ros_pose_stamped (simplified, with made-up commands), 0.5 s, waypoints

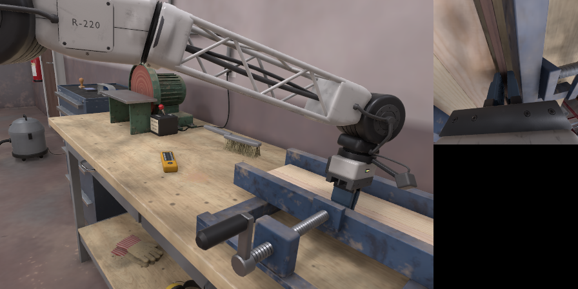R 1069 -425 86, -16 -2 -99, -98 -9 16, 10. Camera 546 -706 379, 55 78 -31, 82 -56 5
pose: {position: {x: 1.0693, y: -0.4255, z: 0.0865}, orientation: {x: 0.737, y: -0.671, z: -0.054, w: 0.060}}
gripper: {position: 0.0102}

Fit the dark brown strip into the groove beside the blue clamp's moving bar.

pose: {position: {x: 1.0676, y: -0.4246, z: 0.0794}, orientation: {x: 0.737, y: -0.672, z: -0.053, w: 0.060}}
gripper: {position: 0.0000}
